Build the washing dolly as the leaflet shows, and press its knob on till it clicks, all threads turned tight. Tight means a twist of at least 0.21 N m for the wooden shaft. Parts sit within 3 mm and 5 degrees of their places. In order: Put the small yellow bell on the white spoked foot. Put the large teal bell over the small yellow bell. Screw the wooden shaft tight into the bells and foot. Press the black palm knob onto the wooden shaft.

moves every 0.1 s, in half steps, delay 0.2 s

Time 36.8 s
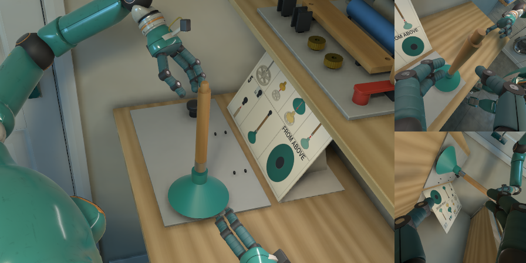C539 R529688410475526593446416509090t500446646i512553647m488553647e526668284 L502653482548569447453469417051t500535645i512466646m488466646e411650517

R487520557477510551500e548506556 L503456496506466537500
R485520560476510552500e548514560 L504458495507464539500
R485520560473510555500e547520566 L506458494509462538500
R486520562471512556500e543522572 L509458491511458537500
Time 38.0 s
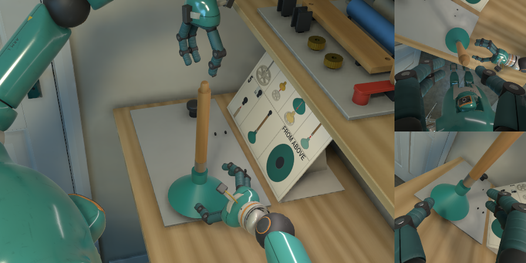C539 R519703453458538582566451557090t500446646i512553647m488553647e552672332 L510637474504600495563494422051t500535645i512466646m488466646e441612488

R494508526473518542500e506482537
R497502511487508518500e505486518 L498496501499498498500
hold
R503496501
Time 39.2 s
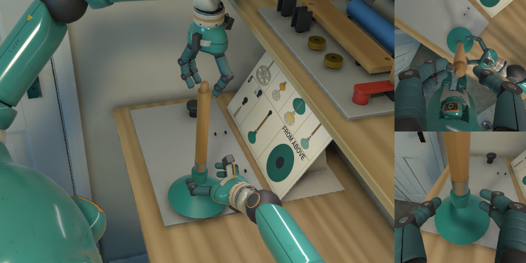C539 R514709470454541579587500550061t500459646i512537647m488537647e554671352 L511651471500600500576500435040t500530645i512472646m488472647e439610487

R496506509t500512500i500495500m500495500 L500512500t500492498i500507499m500507499
R498506505t500512500i500494500m500494500 Lt500502501i500498501m500499501
Rt500503499i500496499m500496499
R500506500t500510496i500489497m500489497
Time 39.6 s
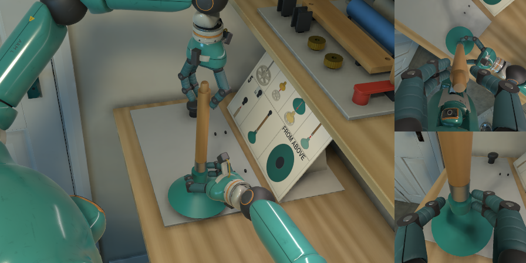C539 R512711473454541579587500550039t500470646i512526647m488526647e553671355 L511657471500600500576500436030t500524644i512477646m488477646e439611489

R499508498t500520492i500481494m500482494 Li500499500
R499508498t500527489i500478492m500479492 Lm500499500
R499510498t500525490
R499512498t500527489i500476491m500478492
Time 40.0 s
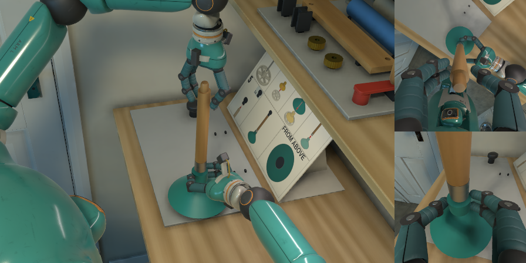C539 R512711473455540579587499550032t500474644i512523646m488522646e553672355 L511656471500600500576500436035t500527646i512474647m488475647e439611489

hold
hold
L502502504t500495500i500505500m500506500
Lt500494500m500505500
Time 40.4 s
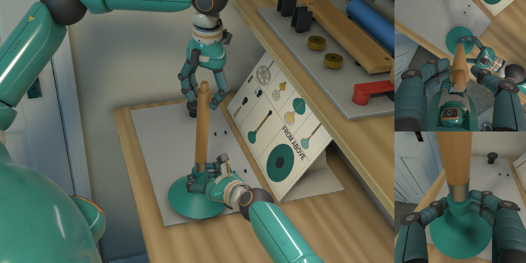C539 R512711473455540580587499550031t500474644i512523646m488522646e553673355 L511657471500600500576500436036t500527646i512474647m488474647e439611489

Lt500490497i500508498m500508498
L501502502t500497500i500503500m500504500
Lt500501500i500504500m500505500
L501502502500508500500i500503501m500499501
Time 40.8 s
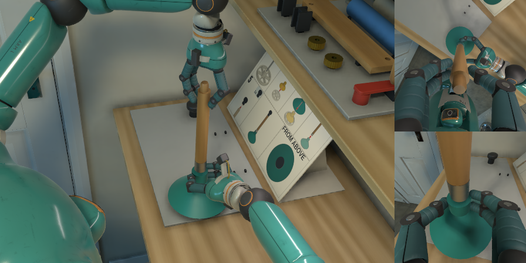C539 R512711473455540580587499550031t500474644i512523646m488522646e553673355 L511657471500600500576500436023t500520645i512481646m488480646e439611489

L500502500500548500500t500497499i500501499m500502499
L500504500501592502500t500482494i500511496m500513495
L501504502501612502500t500471486i500521491m500523490e506518511
L501504502500616500500t500470485i500523490m500524490
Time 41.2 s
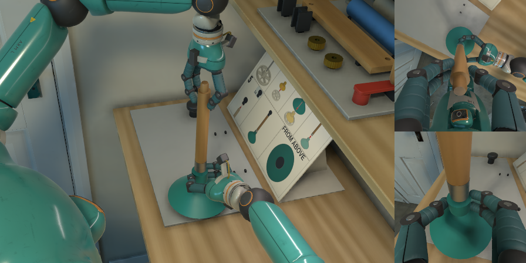C539 R512711473455540580587499550031t500474644i512523646m488522646e553673355 L511658471500600500550500413020t500520645i512483646m488483646e439614490

L501502502498616501500t500469482i500524489m500525488
R499510498498500501500 L501502502499616503500t500468481i500525488m500526487e508518507
L501502502500618500500t500468482i500524489m500525488
L501502502500618500500
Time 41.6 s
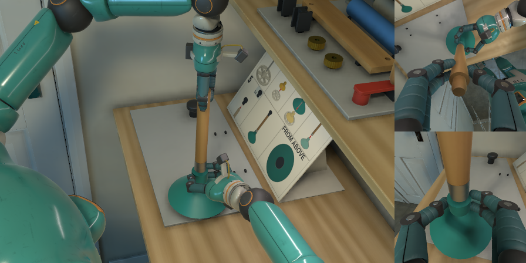C539 R512711473455540580587499549031t500474644i512523646m488522646e553673355 L511658471500600500467500406017t500518644i512484645m488484646e441618492

L501502502498616501500e504516507
L501502502499616503500
L503504501501618502500
L503502501498618501500e502500499
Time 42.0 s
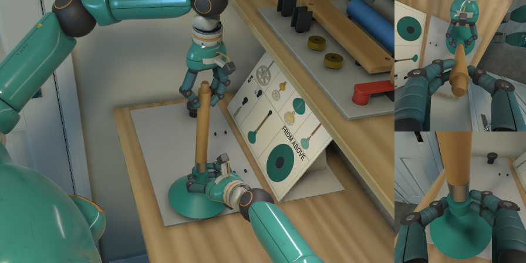C539 R512711473455540580587499549031t500474644i512523646m488522646e553673355 L511658471500600500407500464017t500518644i512484645m488484646e442621494

L501502502498616501500
L503502501500616500500e502498499
L503502501501616502500e503496496
L503502501499616503500
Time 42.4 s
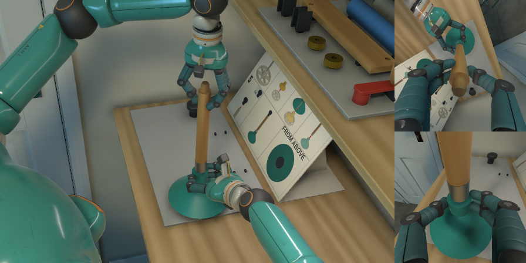C539 R513711473455540580587499549031t500474644i512523646m488522646e553673355 L511658471500600500412500548017t500518644i512484645m488484646e442622494

L503502501499618503500e501498497
L502502499500618500500
L502502499500616500500e496498500
L500502500499616503500e498494496
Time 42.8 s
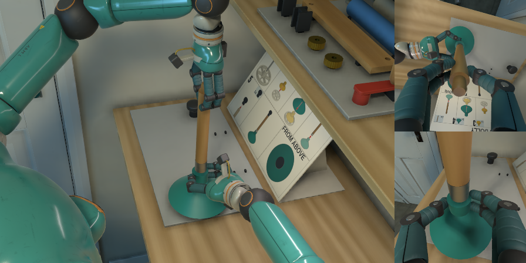C539 R513711473455540580587499549031t500474644i512523646m488522646e553673355 L511658471500600500479500598017t500518644i512484645m488484646e442622494

L502502499501618502500
L502502499500618500500e501504502
L500502500500618500500e497494499
L500502500500616500500
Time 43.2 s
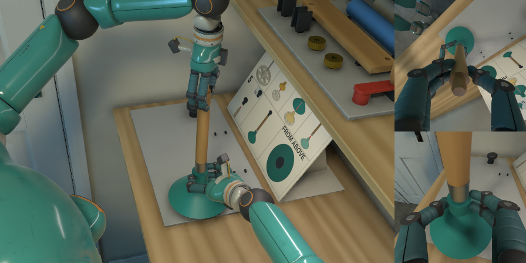C539 R513711473455540580587499549031t500474644i512523646m488522646e553673355 L511658471500600500552500585017t500518644i512484645m488484646e443622494

L500502500501616502500
L500504500501610502500e506514503
L500504500500570500500
Rt500526490m500478492
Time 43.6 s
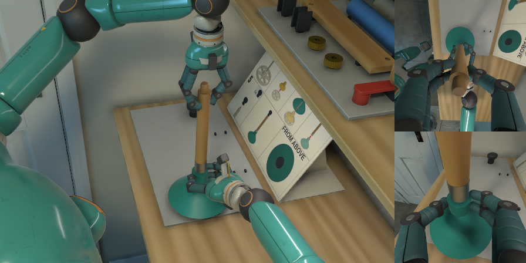C539 R512711473455540580587499549031t500474644i512523646m488522646e553672355 L511658471500600500600500507017t500518644i512484645m488484646e444624494

L501502502500504500500
hold
hold
L498500501t500476488i500519492m500519492
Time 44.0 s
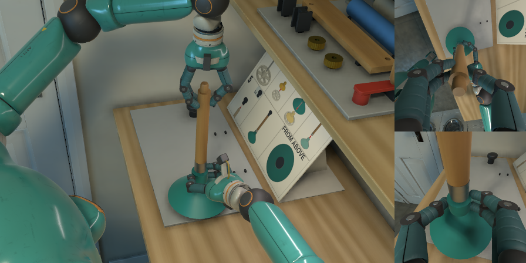C539 R512711473455540580587499549031t500474644i512523646m488522646e553673355 L511658471500600500600500495017t500518644i512484645m488484646e444624494

L500498500t500491497i500507498m500507498
L500496500t500501500i500499500m500499500
L501494502500492500500t500502500i500498500m500498500
L501494502500452500500t500502500i500497500m500497500
L500494500500408500500t500503500i500496500m500496500e491476491
L500496500499388498500t500505500i500493500m500494500e485466490
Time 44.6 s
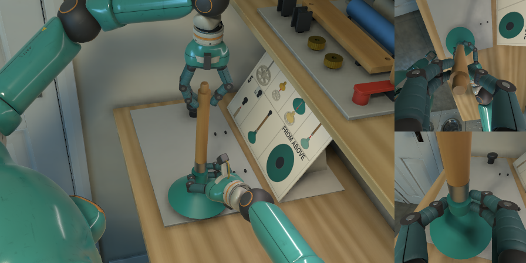C539 R512711473455540580587499549031t500474644i512523646m488522646e553673355 L511657471500600500599500510023t500522645i512482646m488481646e444624494

L501498502501384497500t500505500e484464488
L501502502500384500500t500502500
L501502502500382500500
L501500502500382500500t500500501i500499501e494482492
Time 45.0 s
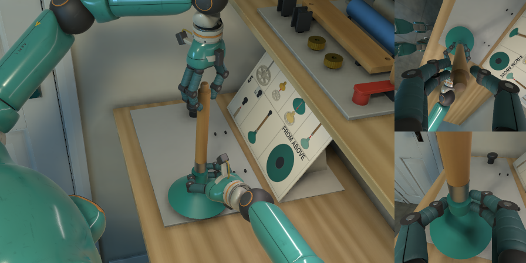C539 R512711473455540580587499549031t500474644i512523646m488522646e553673355 L511656471500600500559500581034t500526645i512475646m488475646e441617492

L501498502500384500500
L501498502502384499500e491480487
L501502502502384499500
L502500499499384498500e490476485
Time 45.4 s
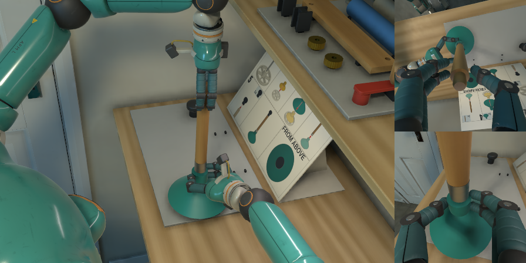C539 R512711473455540580587499549031t500474644i512523646m488522646e553673355 L511656471500600500476500597035t500526646i512474647m488475646e440613490

L501504502499384498500
L501500502500384500500
L500496500500384500500
L500500500500382500500
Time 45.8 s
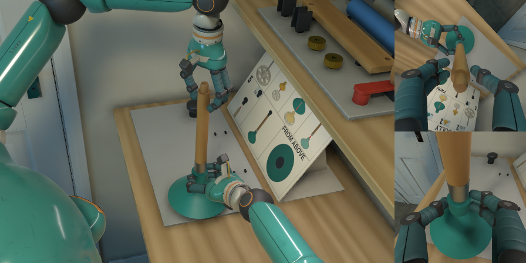C539 R512711473455540580587499549031t500474644i512523646m488522646e553673355 L511656471500600500411500545035t500526646i512474647m488475646e438609487

L500500500502384499500e495478482
L501500502499384498500
L503500501499384498500e494478480
L501502502500384500500
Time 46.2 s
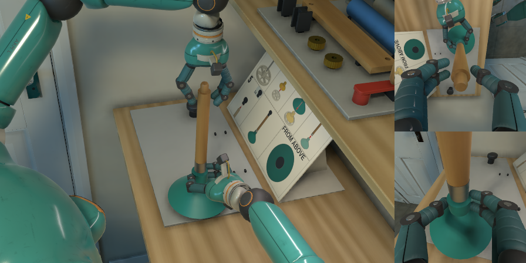C539 R512711473455540580587499550031t500474644i512523646m488522646e553672355 L511656471500600500408500461035t500526646i512474647m488475646e437605484

L500498500500384500500e497478477
L501500502500386500500
L501500502502388499500e499494494
L501502502502388499500
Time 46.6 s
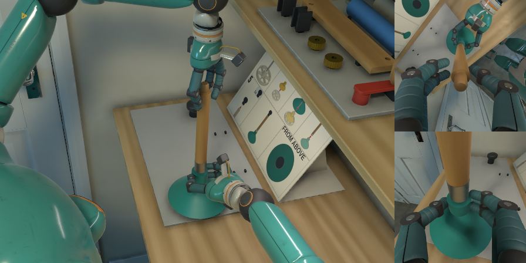C539 R512711473455540580587499549031t500474644i512523646m488522646e553673355 L511656471499600500469500405035t500526646i512474647m488475646e436601479

L501502502499390498500e498500501
L502500499499390498500e499502503
L500500500500390500500
L501498502500422500500
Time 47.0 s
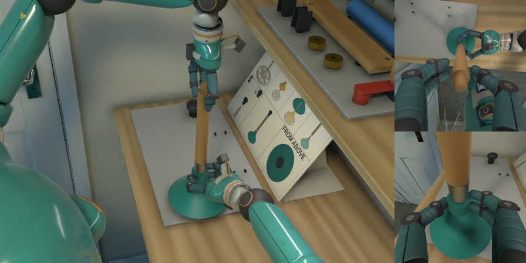C539 R512711473455540580587500549031t500474644i512523646m488522646e553673355 L511657471500600500549500413035t500526646i512474647m488475646e436601480

L501500502500466500500
hold
L500502500
Lt500498500i500502500m500501501
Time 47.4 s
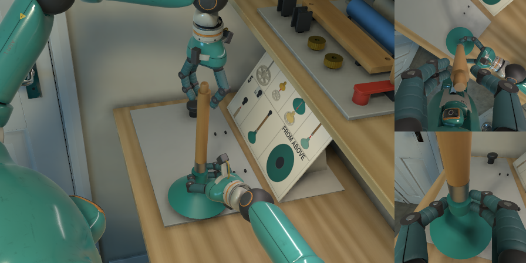C539 R512711473455540580587499549031t500474644i512523646m488522646e553673355 L511656471500600500576500435035t500526646i512474647m488475646e436600478

Lt500494500i500511500m500509501
Rt500525491i500475491 L501502502i500507500m500510500
L501504502t500494500i500506500m500506500
Lt500497500i500504500m500504500
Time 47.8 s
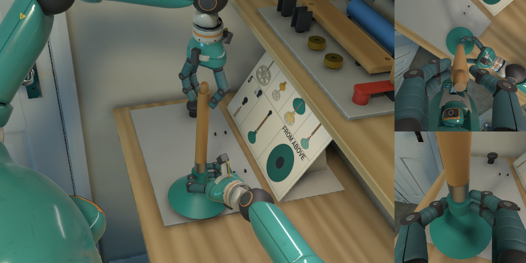C539 R512711473455540580587499549031t500474644i512523646m488522646e553673355 L511656471500600500576500435027t500523646i512479647m488479647e436600478

L501504502t500490496i500508497m500508497
Lt500479490i500516493m500518493
L501506502500532500500m500517493
L501506502500578500500t500482492i500512495m500515494
L501506502500606500500t500480491i500514494m500516493
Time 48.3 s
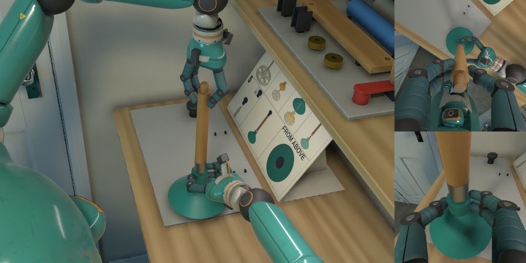C539 R512711473455540580587499549031t500473644i512522646m488521646e553673355 L511657471500600500574500433018t500519645i512484646m488483647e436601479

L501506502501614502500t500476489i500517493m500519492
L501508502501614502500t500473486i500520491m500522490e504522520
L501508502499614503500t500471485i500521491m500523490e507520517
L500506504499614503500e503522519
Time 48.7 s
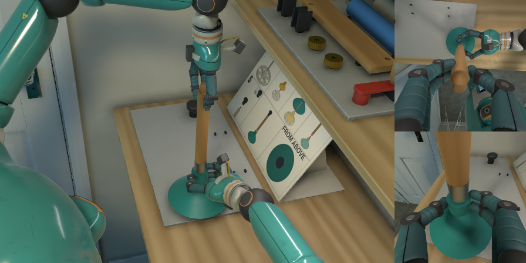C539 R512711473455540580587499549031t500474644i512522646m488521646e553673355 L511657471500600501507501400018t500519645i512485646m488483646e437606484

L502506504498614501500m500524489
L502508504500614500500
L502508504501614502500e506522515
L502508504501614502500e507516510
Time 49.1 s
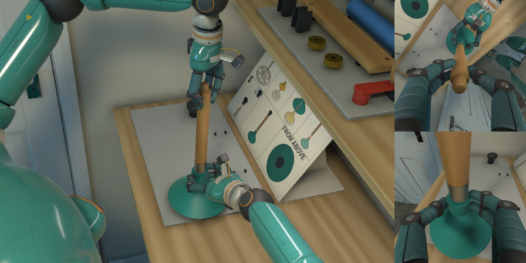C539 R512711473455540580587499549031t500474644i512522646m488521646e553673355 L511657471500600500431500428017t500519645i512485646m488484646e438610488

L502508504499614503500e508520511
L502508504499614503500e508524514
L504508503500614500500e508522514
L503508501500614500500e508518511
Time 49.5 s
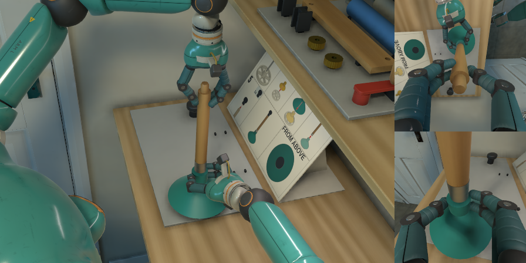C539 R513711473455540580587499549031t500474644i512522646m488521646e553673355 L510657471500600500400500492017t500519645i512485646m488484646e439613490

L503508501501616502500e507520510
L504508503501616502500e509520509
Re501502502 L503508501499614503500e511522508
L503508501499614503500e510520506
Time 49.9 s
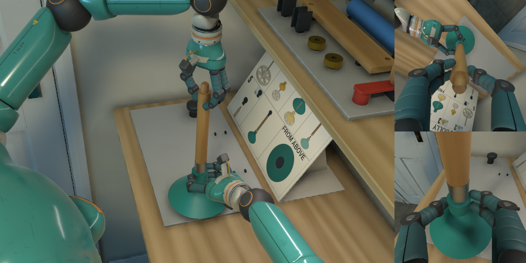C539 R513711473455540580587499549031t500474644i512522646m488521646e553673355 L510657471501600500428500569017t500519645i512485646m488484646e440617492

L503508501501614502500e510520506
L503510501501614502500e506518506
L502510499501614502500e503504501
L502508499499614503500e500502500
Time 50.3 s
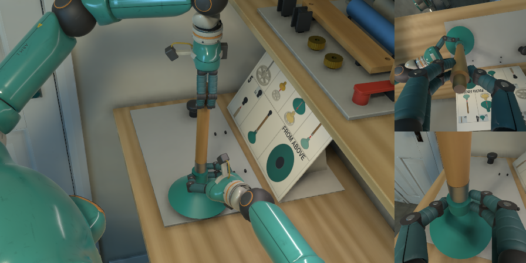C539 R513711473455540580587499549031t500474644i512522646m488521646e553672355 L511657471500600500503500600017t500519645i512485646m488484646e442621494

L502508499499616503500e504510503
L502508499500614500500e501502502
L502508499500612500500e501502502
L500508500500582500500e500506504
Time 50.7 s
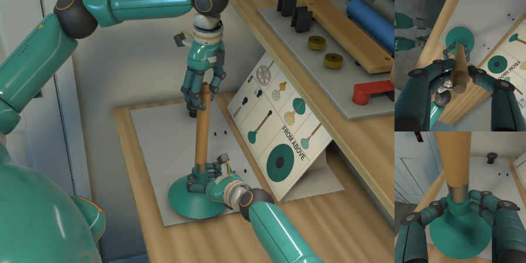C539 R513711473455540580587499549031t500474644i512522646m488521646e553673355 L511657471500600500583500556017t500519645i512485646m488484646e442621494

L502508499499538503500
Lt500471484
hold
L500508500500500500500t500473487i500520492m500522491
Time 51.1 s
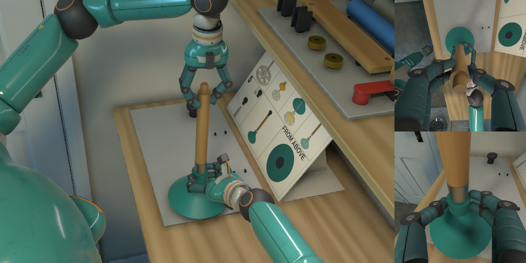C539 R513711473455540580587499549031t500474644i512522646m488521646e553673355 L511657471500600500599500513017t500519645i512485646m488484646e443622494

Ri500475490 Lt500487496i500509497m500510497
L500504500t500501500i500500501m500500501
L500502500t500502500i500498500m500498500
L502502499500498500500t500502500i500497500m500497500
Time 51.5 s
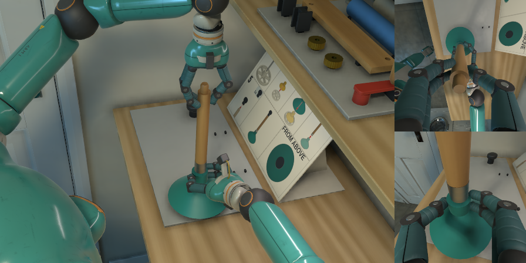C539 R513711473455540580587499549031t500474644i512522646m488521646e553673355 L511657471500600500599500513019t500520645i512484646m488483646e443622494

L502500499500466500500t500503499i500496499m500496499
L500496500500422500500t500505500i500493500m500493500
L500496500499396498500i500493500e492478493
L501498502502388499500i500495501
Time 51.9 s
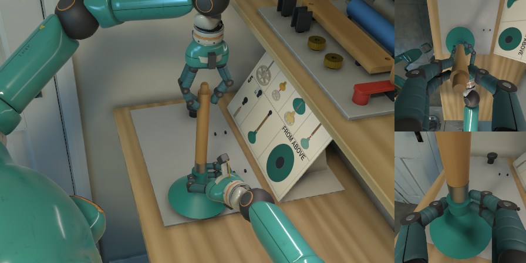C539 R513711473455540580587500549031t500473644i512522646m488521646e553673355 L511657471500600500595500530026t500523645i512480646m488479646e443622494

L501498502502386499500
L501500502500386500500e494482492
L501502502499386498500
L500500500499388498500
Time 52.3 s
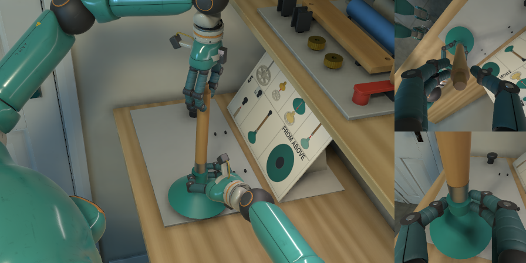C539 R513711473455540580587499549031t500473644i512522646m488521646e553673355 L511656471500600500533500595035t500526645i512474647m488475646e441617492

L500502500500388500500e492482489
L501500502500388500500
L501500502500386500500e493480488
L501502502500386500500
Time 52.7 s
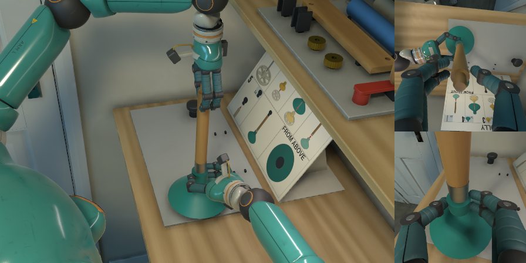C539 R513711473455540580587499549031t500473644i512522646m488521646e553673355 L511656471500600500452500588035t500526645i512474647m488475646e439613490

L500500500500388500500e496478484
L502500499500388500500
L500500500502386499500
L501500502501388497500e490478485
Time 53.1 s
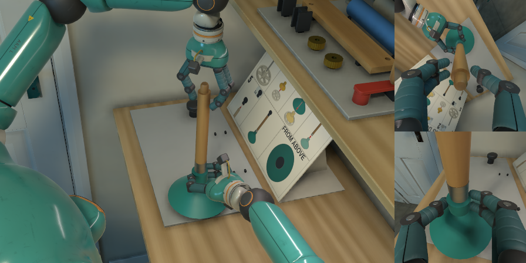C539 R513711473455540580587500549031t500473644i512522646m488521646e553673355 L511656471499600500403499523035t500526645i512474647m488475646e438609487

L501500502499388498500
L500500500500388500500e496478480
L500502500500388500500
L500498500500386500500
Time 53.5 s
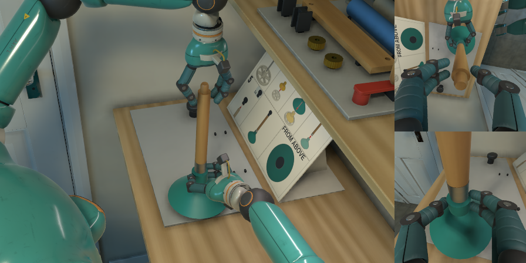C539 R513711473455540580587499549031t500473644i512522646m488521646e553673355 L511657471500600500418500443035t500526645i512474647m488475646e437605483

L501502502500386500500
L503500501501388497500e500500500
L501502502500388500500
L499502503500386500500e499502503
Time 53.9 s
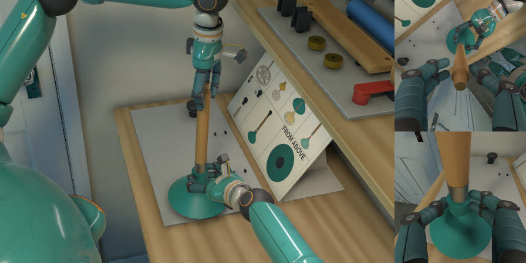C539 R513711473455540580587499549031t500473644i512522646m488521646e553673355 L511656471500600500488500401035t500526645i512474647m488475646e436602481

L500498500502386499500e498500501
L500500500500388500500
L501502502500420500500
L503498501499466498500
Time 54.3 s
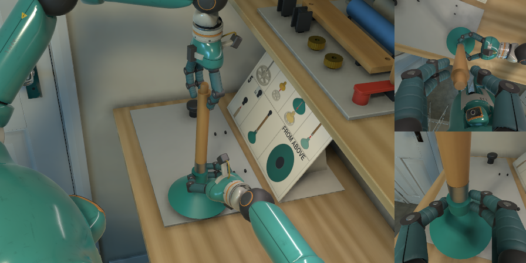C539 R513711473455540580587500549031t500473644i512522646m488521646e553673355 L511657471499600500565500424035t500526645i512474647m488475646e437602481

L500502500500492500500
hold
hold
Lt500500501i500502500m500501500
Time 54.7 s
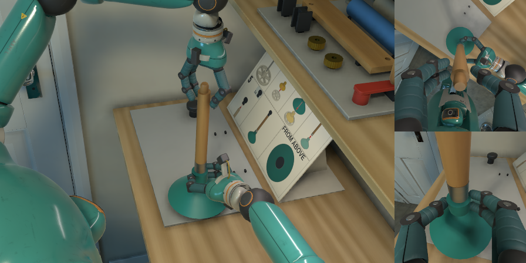C539 R513711473455540580587499549031t500473644i512522646m488521646e553673355 L511656471500600500577501436035t500526645i512474647m488475646e436602480

L501502502t500491501i500510500m500510500
L501504502t500496499i500503499m500503499
Lt500484494i500513496m500513496
L500504500t500499500i500505500m500504500
L500504500500508500500t500502501i500502501m500497501
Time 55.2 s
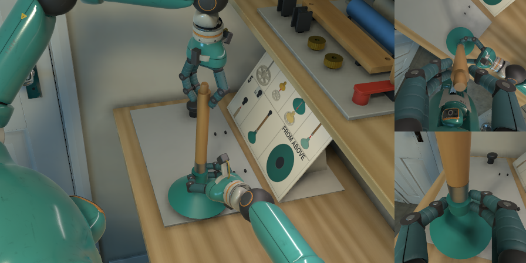C539 R513711473455540580587500549031t500473644i512522646m488521646e553673355 L511657471500600500576501435024t500521645i512480646m488480646e436602480

L501504502500548500500t500490496i500505498m500506498
L501506502498590501500t500474488i500516493m500517493
Rt500525492i500475489 L501504502498608501500t500472486i500519491m500520492
L499504503500612500500t500477490i500515494m500517494e501518520
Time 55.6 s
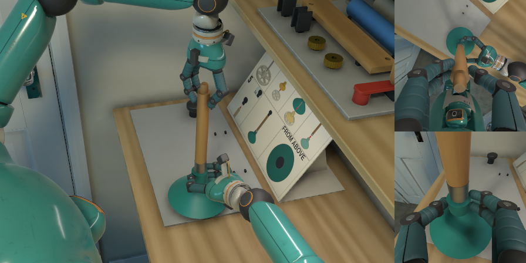C539 R512711473455540580587499549031t500473644i512522646m488521646e553673355 L511657471500600501566500425021t500521645i512483646m488481646e437603481

L499504503500614500500t500474487i500519492m500521492
L501504502501614502500t500471484i500521490m500524490
L502504504501614502500t500468482i500524489m500526489e505524518
Rt500524492i500477490m500480493 L502504504500612500500
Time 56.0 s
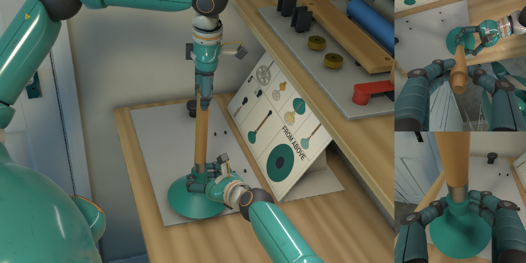C539 R512711473455540580587500549031t500473645i512522646m488521646e553673355 L511657471500600500490500401017t500518644i512485645m488482645e437607486

L502504504498614501500i500523489e503520514
Rt500523492i500478491m500481493 L502504504499614503500
L502504504501614502500
Rm500482493 L504506503500614500500e506518511
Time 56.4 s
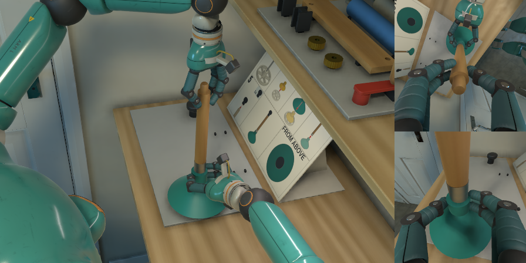C539 R512711473455540580587500549031t500473645i512522646m488521646e553673355 L510657471500600500413500450017t500518644i512485645m488483645e439613490

L504506503498614501500
L504506503500614500500
L504506503500614500500e505516509
L504506503501612502500
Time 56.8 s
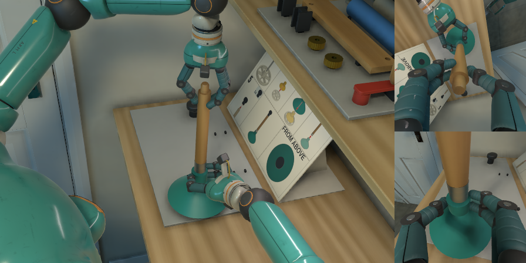C539 R513711473455540580587500549031t500473645i512522646m488521646e553673355 L510657471500600500405500532017t500518644i512485645m488483645e440617492

L504506503499614503500
L505506502499614503500
L504506500501614502500e509518504
L504506500500614500500e503504501
